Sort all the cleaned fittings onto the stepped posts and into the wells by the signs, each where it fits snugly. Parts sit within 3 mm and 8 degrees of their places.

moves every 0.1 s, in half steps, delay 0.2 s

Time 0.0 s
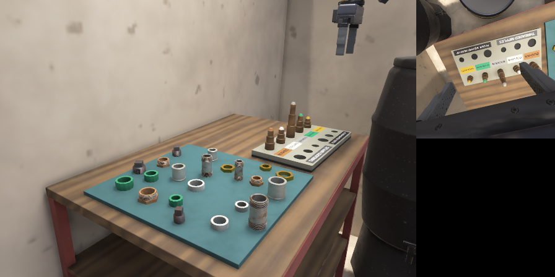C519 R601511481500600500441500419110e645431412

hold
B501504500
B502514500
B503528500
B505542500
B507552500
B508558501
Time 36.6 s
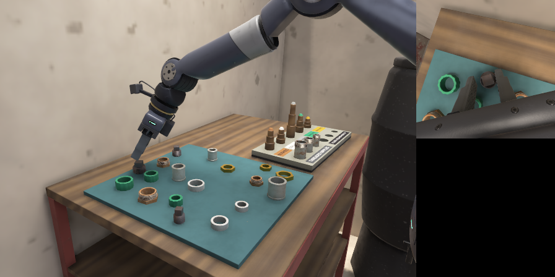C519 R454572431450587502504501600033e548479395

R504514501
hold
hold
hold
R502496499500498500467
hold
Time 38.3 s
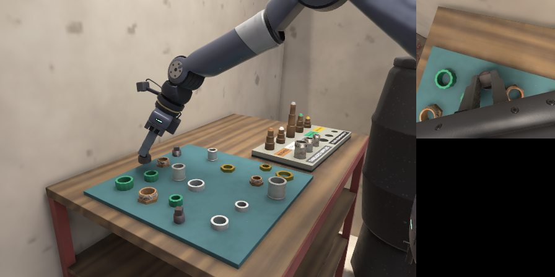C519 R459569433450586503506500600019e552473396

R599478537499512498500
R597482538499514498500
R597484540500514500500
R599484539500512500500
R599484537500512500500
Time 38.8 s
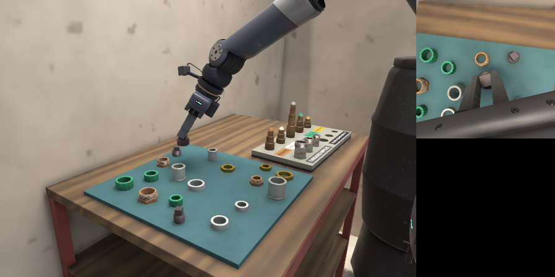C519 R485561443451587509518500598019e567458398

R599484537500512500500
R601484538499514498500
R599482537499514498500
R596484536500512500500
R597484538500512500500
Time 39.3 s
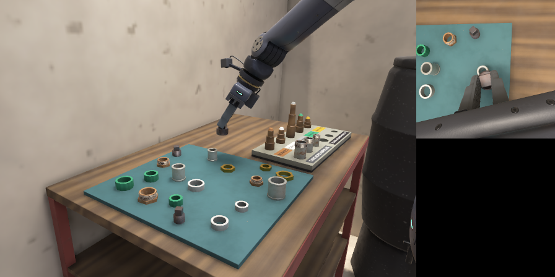C519 R514557455452587515531501595019e584447399

R599484539502512499500
R599484537502514499500
R599484537500514500500
R599486539500512500500
R599490539499512498500
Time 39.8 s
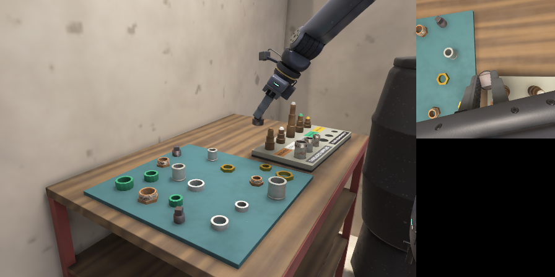C519 R538553464454586521541500591019e595443400

R599492539499514498500
R599496537500514500500
R600502536500514500500
R599508537500512500500
R597520538502512499500
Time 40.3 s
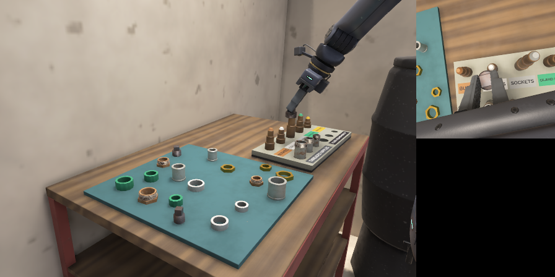C519 R565551474457587526552501585019e607441401

R592534535502512499500
R577550529500512500500
R557566521499508498500
R533566512499504498500
R514554504
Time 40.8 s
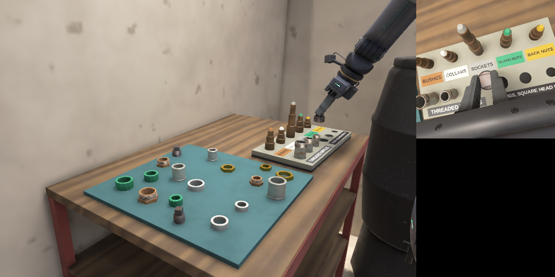C519 R590558484460586531561501579019e617445410

R504530499
R501512497
hold
hold
hold
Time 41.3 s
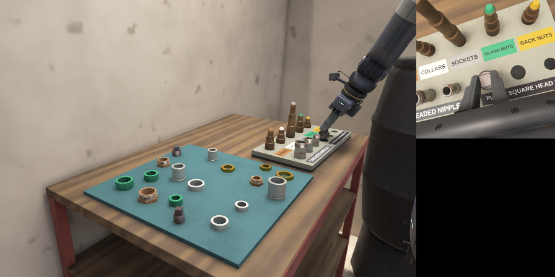C519 R594571486461587531563500578019e619451418

hold
hold
R497498497
hold
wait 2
R502502499
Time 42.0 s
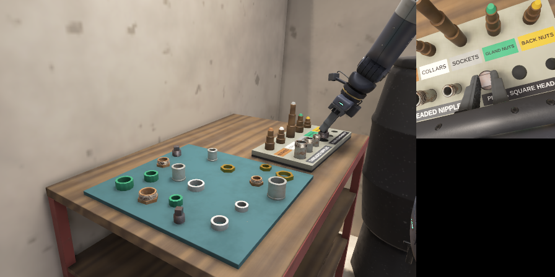C519 R594571485461587531563500578019e618451418

R502504499500502500500
R501510497
R499516498
R499520498
R499520498
R501522497
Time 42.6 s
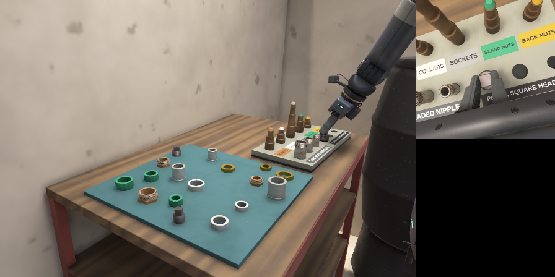C519 R594573485461587531564501577019e618453419

R501528497
R499532498
R499536498499500498500
R499530498
R499528498
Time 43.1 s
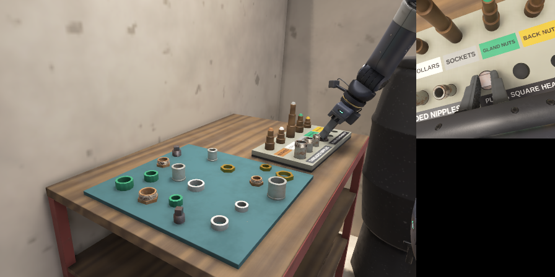C519 R594577485461586532563500577019e618455422

R499516498
R499506498
R499504498
hold
hold
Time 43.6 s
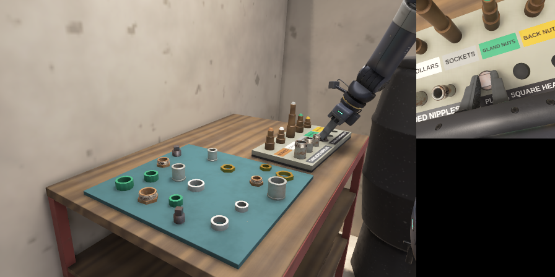C519 R594577485461586533564500577019e618455422

R499504498497500499511
hold
hold
hold
R499488498
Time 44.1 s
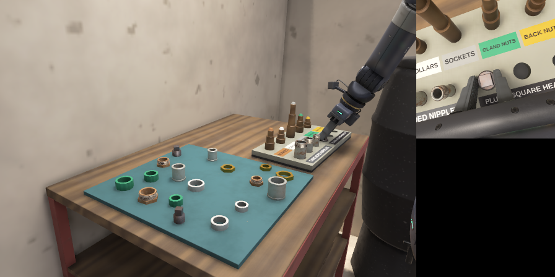C519 R594577485461587532564500577030e618455422

R497470499
R482450496500496500500
R458436488500490500500
R434438484500486500500
R413450480500482500500
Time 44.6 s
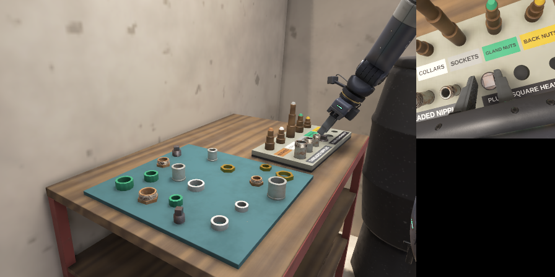C519 R592571485461587531563500578030e617452418

R405466479500480500500
R397476475501478502500
R397486475501480502500
R395490476500480500500
R396494478500478500500
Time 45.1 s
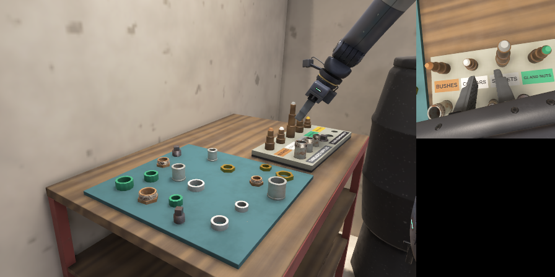C519 R569559480456587524549500587030e608446410

R398496477501478502500
R400498476499478503500
R400498476498478501500
R395500476500480500500
R397498475501480502500
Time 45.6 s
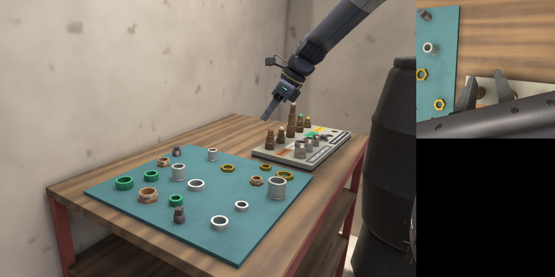C519 R540558474452587515530500595030e595449410

R399498474501478502500
R397498475501478502500
R397500475501478502500
R397500475500478500500
R398504477500480500500
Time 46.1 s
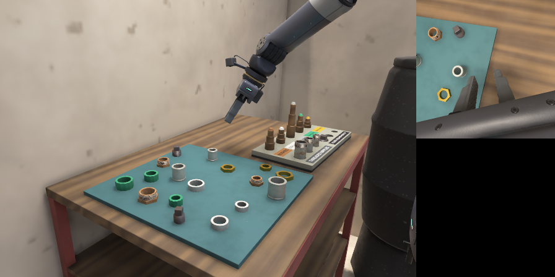C519 R512558467450587505510500599030e581456410

R402510478501480502500
R406522478501480502500
R418536481501482502500
R438544485501488502500
R470542491501494502500
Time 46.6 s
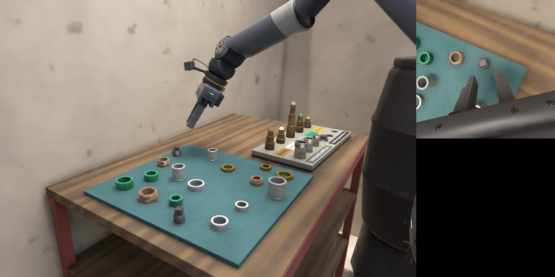C519 R481562461451587494489500599030e563475412

R493528498
R502512499
hold
hold
hold
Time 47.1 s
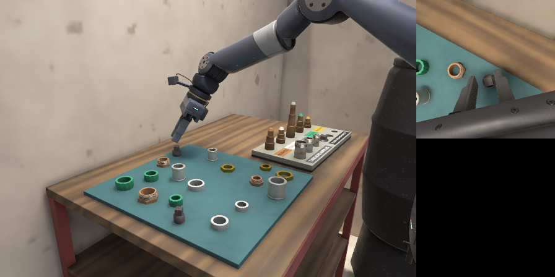C519 R475570459451587492484500599030e559480413

R503498501
R503500501
R503512501500504500500
R502524499500506500500
R502528499500504500500
R502524499
R502514499
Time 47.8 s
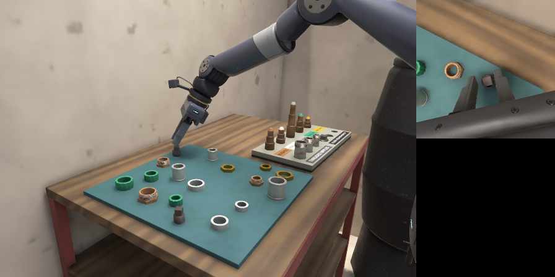C519 R475573459450587493487500599030e559482413

hold
hold
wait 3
R504498499
hold
hold
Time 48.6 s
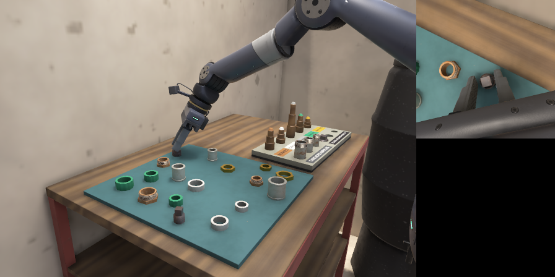C519 R475577459450587494487500599030e558483413

hold
R502498499500500500470
hold
hold
hold
hold
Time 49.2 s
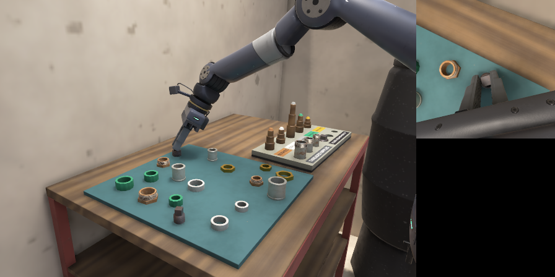C519 R475577459450587494487500599016e558483413

hold
R504488501
R509468501500502500500
R526448508500506500500
R554436516500510500500
R577438523500514500500
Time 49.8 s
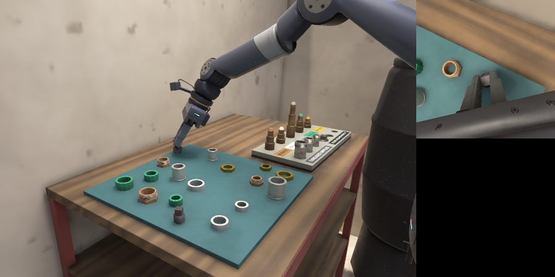C519 R477573459450587494488500599015e559481413

R590446525500516500500
R598456529500516500500
R600462530500516500500
R600466530499518498500
R600466530499518498500
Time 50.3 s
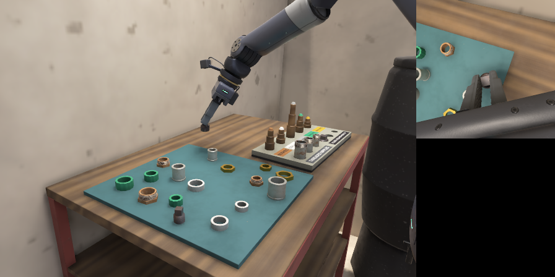C519 R499558466450586501502500600015e573463411

R602466529500518500500
R602466529500518500500
R602466529500520500500
R600466528500518500500
R602468529500518500500
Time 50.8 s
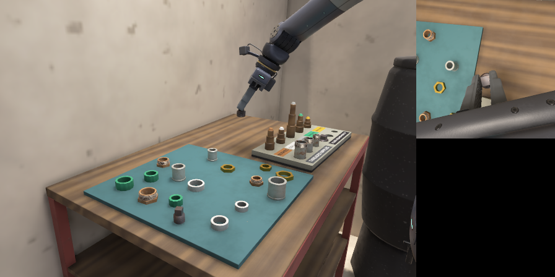C519 R527549475451586510520500598015e589451409

R602470529499518498500
R602472528499518498500
R602474529500518500500
R603480531500520500500
R605486531500520500500
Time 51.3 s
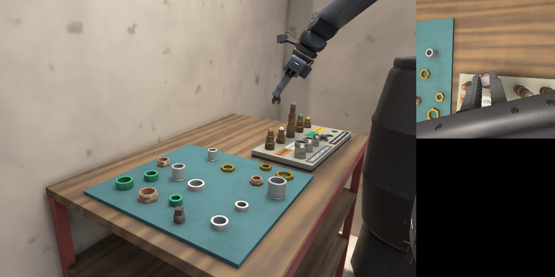C519 R555541483453587518537500593015e603444406

R607492530502518499500
R605502531502518499500
R604518529499520498500
R600534528499520498500
R586554524500516500500
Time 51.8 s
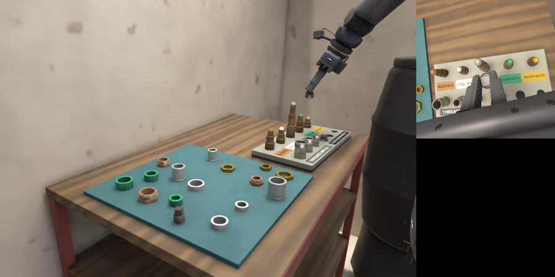C519 R586541492458586527554500584015e616443406

R571574519500512500500
R551588513500510500500
R530594507
R514582504502502499500
R504558501
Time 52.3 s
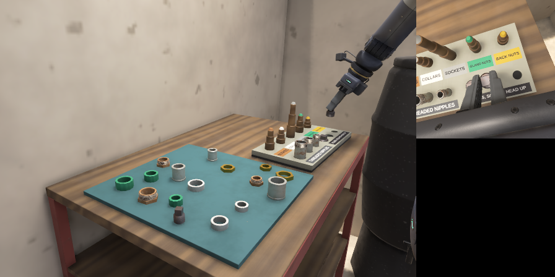C519 R603559497460586531563501578015e623449415

R501536497
R499514498
hold
hold
hold
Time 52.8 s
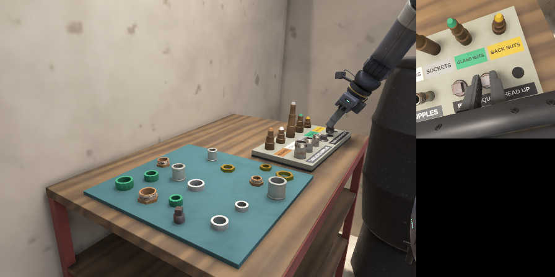C519 R604571497461586532563500578015e624456423

hold
R499498496
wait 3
R499500498
R499504498
R499512498
R499518498
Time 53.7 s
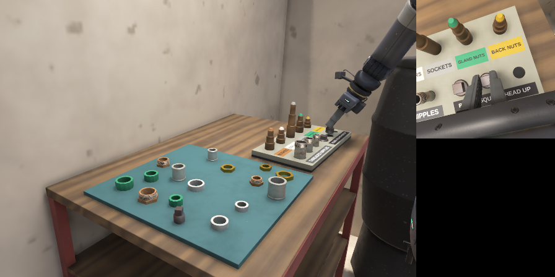C519 R604571497461586532563500578015e624456423

R500520500
R500518500
R501520497
R501524497
R501528497
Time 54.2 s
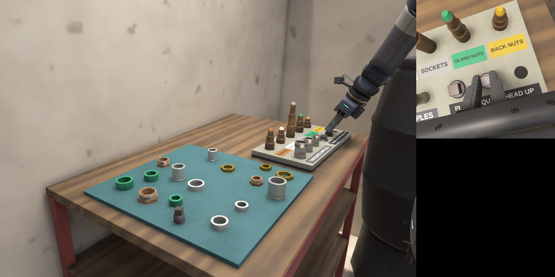C519 R603575497461586532563500578015e624459425

R499528496
hold
hold
R499516496
R499504496
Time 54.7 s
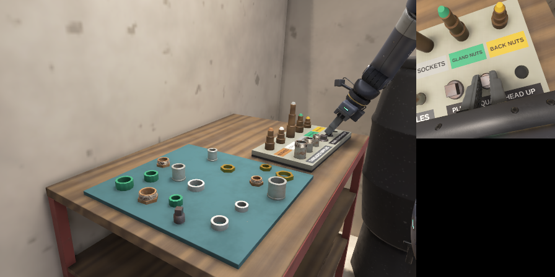C519 R604577497460586533563500578015e624460427

R499502496
hold
hold
R499502496497500499512
hold
hold
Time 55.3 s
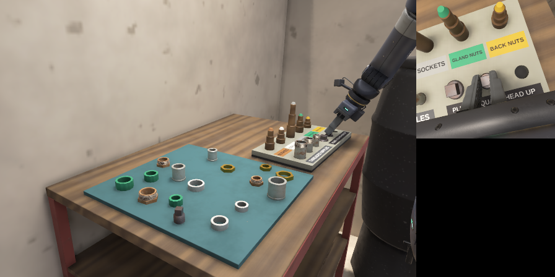C519 R604577497461586532563500578015e624460426

R502500499
R499488498
R496470495500498500500
R483454480500492500500
R461448458500482500500
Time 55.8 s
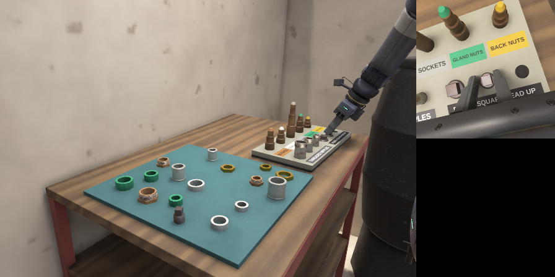C519 R603576497461587531563500578027e624460426

R441452442500472500500
R431466430500466500500
R426480423498464501500
R426490423498464501500
R426494421501464502500
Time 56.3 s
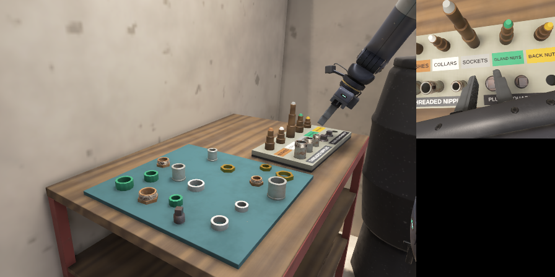C519 R590565483455587522544500590027e619450416

R426496423501464502500
R426498421498464501500
R426500423498464501500
R428500421498464501500
R430500422500464500500
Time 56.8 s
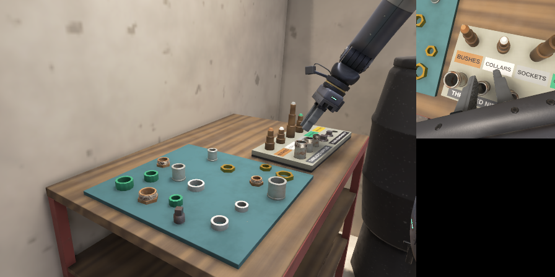C519 R569563462450587505511500599027e610446410

R428498421501462502500
R426498421499464503500
R429498424498464501500
R431500424500464500500
R431500424500464500500
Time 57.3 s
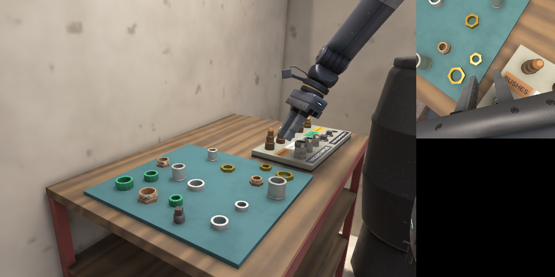C519 R547563439452586486473501596027e597444403

R430498422498464501500
R431498424499464503500
R431498426501464502500
R431498426500466500500
R430498422498464501500
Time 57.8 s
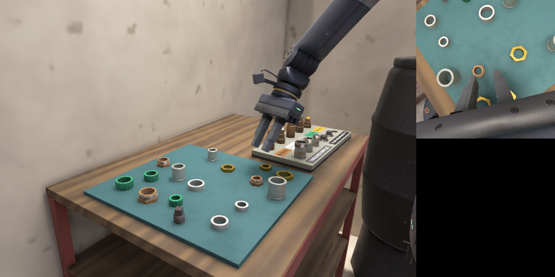C519 R529564420458586472445501584027e587445398

R433498425499464503500
R434498427501466502500
R431500424500464500500
R431498426498464501500
R434500427499464503500
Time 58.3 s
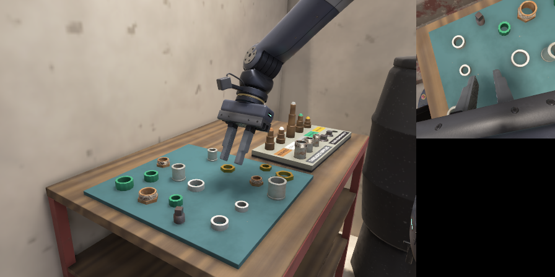C519 R510563399470587460420500560027e574449391

R434500427501464502500
R437506430501466502500
R440514433498468501500
R451524449498474501500
R471530470501486502500
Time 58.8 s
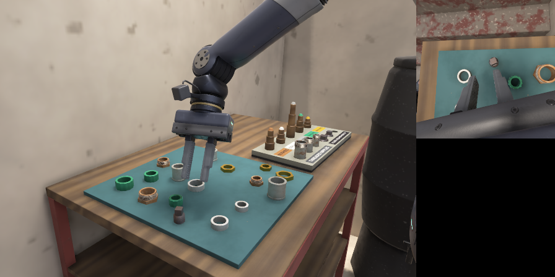C519 R491565379485586452405500530027e560457384

R492522488501496502500
R501510496
hold
hold
hold
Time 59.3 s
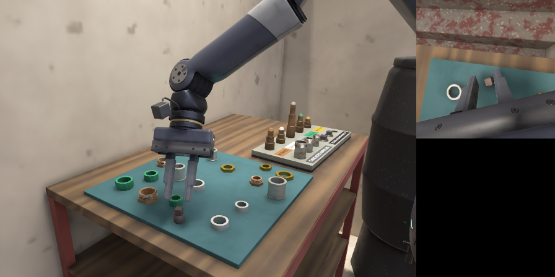C519 R485570373490586451402500521027e552464381

hold
hold
R505498503
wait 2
R503498501
hold
R503500501500498500500
R502512499500496500500
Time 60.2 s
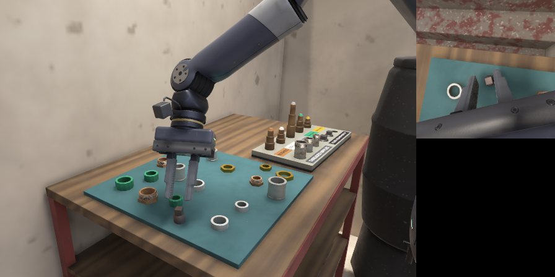C519 R486570374489586451402500521027e552464381

R500524500500494500500
R500528500
R503524501
R504512501
R504504499
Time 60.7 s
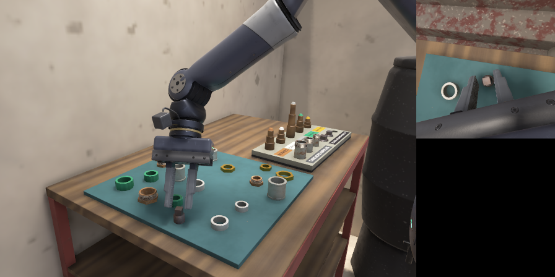C519 R485575374491586450402500518027e550467382

R502500499
hold
R503498501500500500473
hold
hold
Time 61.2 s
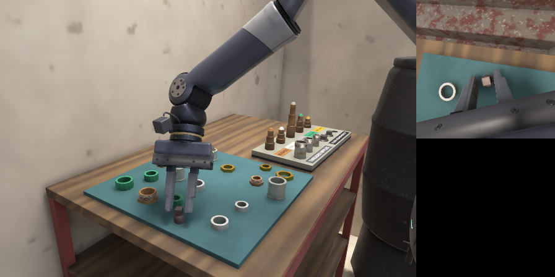C519 R486577374491586450402500518024e549468382

hold
hold
hold
R503494501
R506478504500502500500
R512460511500506500500
